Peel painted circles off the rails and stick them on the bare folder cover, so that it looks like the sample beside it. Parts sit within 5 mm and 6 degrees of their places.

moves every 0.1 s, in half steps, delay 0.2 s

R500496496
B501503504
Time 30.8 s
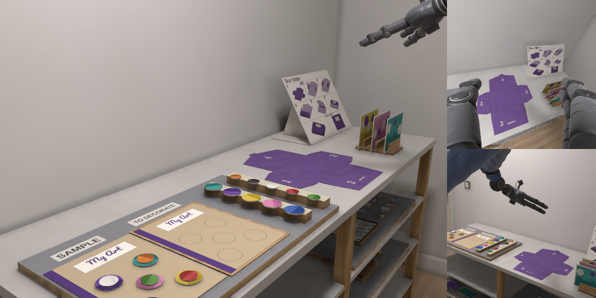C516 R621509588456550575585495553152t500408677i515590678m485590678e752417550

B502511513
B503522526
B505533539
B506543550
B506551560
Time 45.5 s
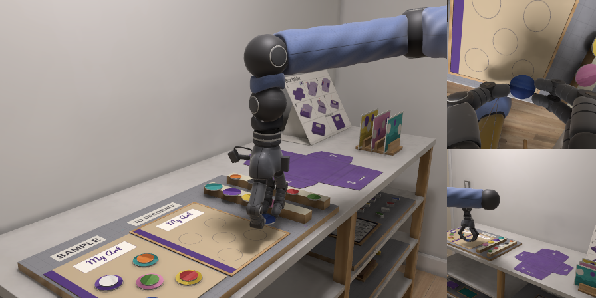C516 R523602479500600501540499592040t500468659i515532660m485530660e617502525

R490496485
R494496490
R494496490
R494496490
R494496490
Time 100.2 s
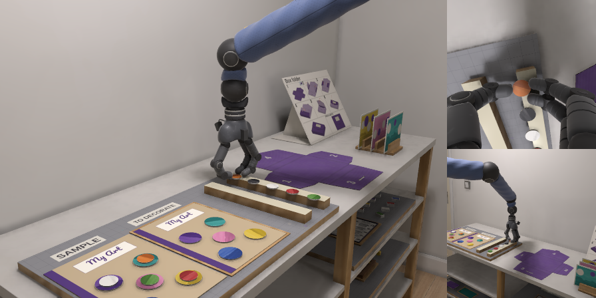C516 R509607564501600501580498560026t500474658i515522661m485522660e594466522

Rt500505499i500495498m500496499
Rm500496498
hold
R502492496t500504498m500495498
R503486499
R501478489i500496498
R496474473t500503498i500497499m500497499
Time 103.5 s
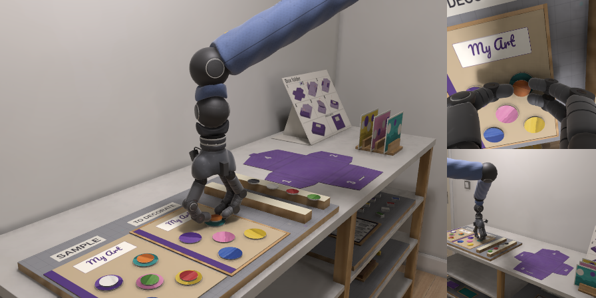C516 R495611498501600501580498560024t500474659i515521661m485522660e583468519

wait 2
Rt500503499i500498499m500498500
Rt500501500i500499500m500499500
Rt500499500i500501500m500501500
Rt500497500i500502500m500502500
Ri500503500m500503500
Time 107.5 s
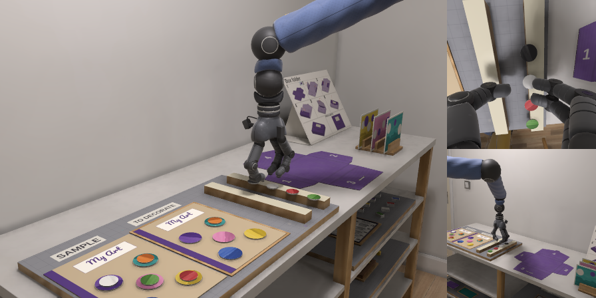C516 R533600542501600502571498570035t500470659i515528660m485528660e626462525

R507502504
hold
hold
hold
R501510498
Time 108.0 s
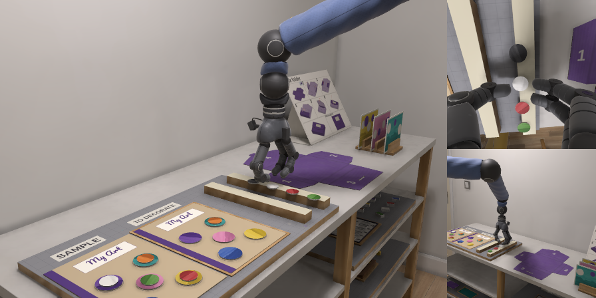C516 R535602545501600502571498570035t500470659i515528660m485528660e627462525

R502522496
R500524496
R502518496
R501510498499498502500
R504506497
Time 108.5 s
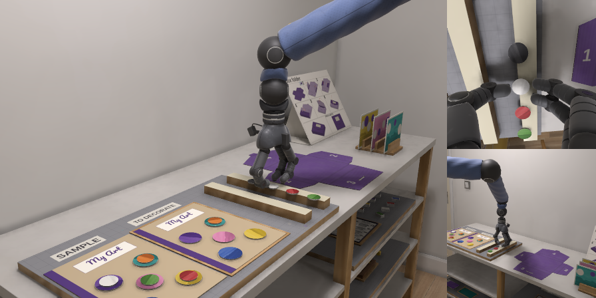C516 R534606544501600502571498570035t500470659i515528660m485528660e624462525

R504500497500500500500
hold
hold
hold
R501498498
R501500498
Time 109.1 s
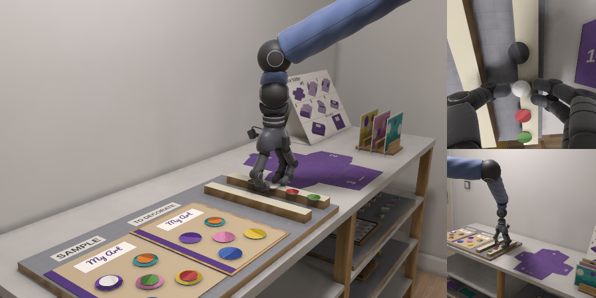C516 R534608544501600501571498571035t500470659i515528660m485528660e623463525

hold
hold
R502496496
R500492496
hold
R502494496
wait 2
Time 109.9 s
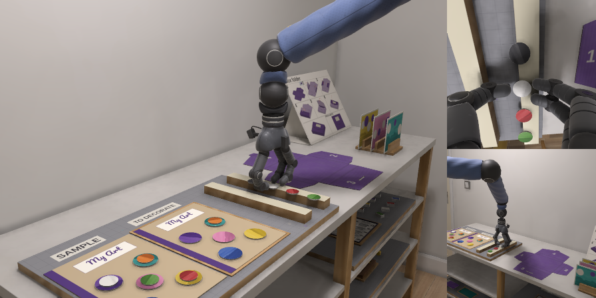C516 R534607544501600501571498571035t500470659i515528660m485528660e623463525

Rt500504500i500496500m500496500
Rt500505500i500495500m500495500
Ri500495500m500495500
Rt500504500i500495500m500495500
Ri500495500m500495500
Rt500503499i500499500m500498500
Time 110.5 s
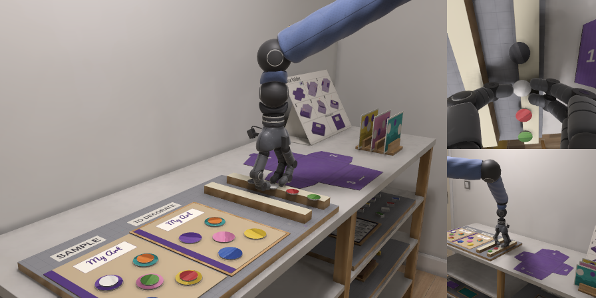C516 R534607544501600501571498571026t500475659i515523660m485523660e624462525

Rt500500498i500499499m500499499
Rt500502497i500497498m500497498
R502496496t500503498i500496498m500496498
R503488499
R500482496t500505499i500496499
R491476484t500505498m500496499
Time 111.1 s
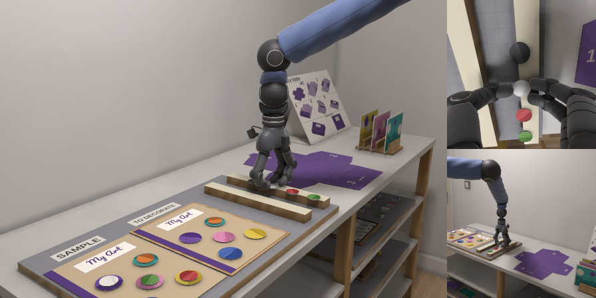C516 R534607544501600501571498571025t500475658i515522660m485522660e624462525

R477474467
R459476446
R447484429
R439490415
R435492413e433504498
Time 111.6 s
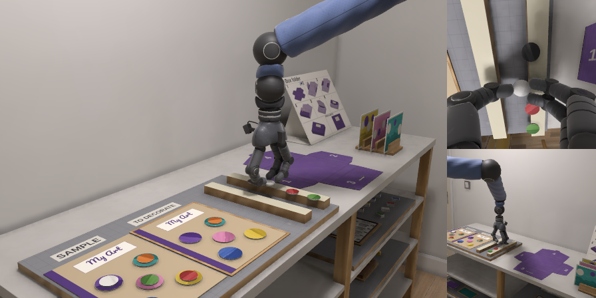C516 R528602536501600501571499571024t500475659i515522660m485521661e620462525

R435494410e425500496
R433494410
R434498408
R435502409
R435502410
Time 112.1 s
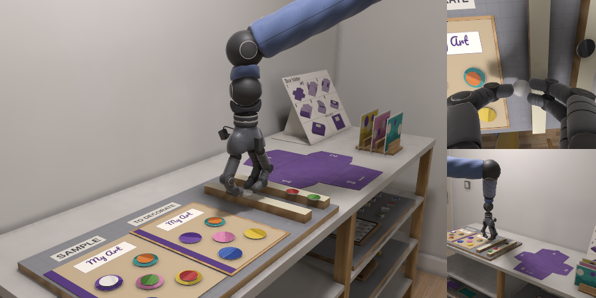C516 R512601516501600501571498571024t500475659i515522660m485521661e606463524

R433502410e411502480
R435506410
R435506413
R445510421
R452508433
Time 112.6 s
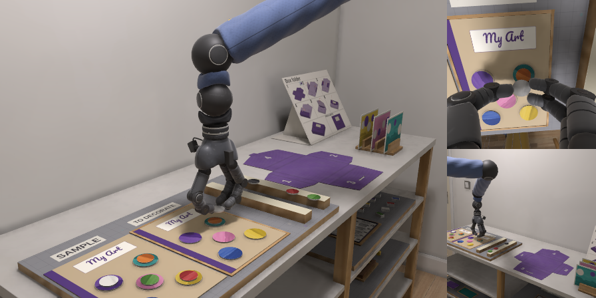C516 R494603492501600501571498571024t500475659i515522660m485521661e583464519

R466508453
R479508468
R490506481
R497502489
hold
